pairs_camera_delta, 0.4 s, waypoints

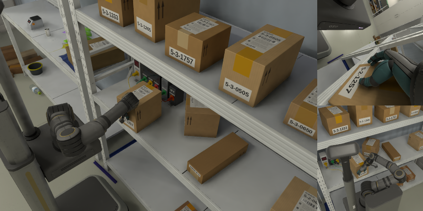R -178 53 1386, 19 56 81, -79 -41 47, 50, tips 13 8 104, 19 70 105, 6 72 105. Base. Camera 1029, 0 -75 -66

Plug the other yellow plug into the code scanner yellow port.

position x=+34 y=-7 z=+8 rotation rx=+0.0 ry=+0.3 rz=+0.1 grip=+1 thumb thumb_x=-1 thumb_y=-1 thumb_z=+1 index index_x=+0 index_y=+0 index_z=+0 middle middle_x=-1 middle_y=-2 middle_z=+0 | base forward=+0 left=+0 turn_left=+0.0
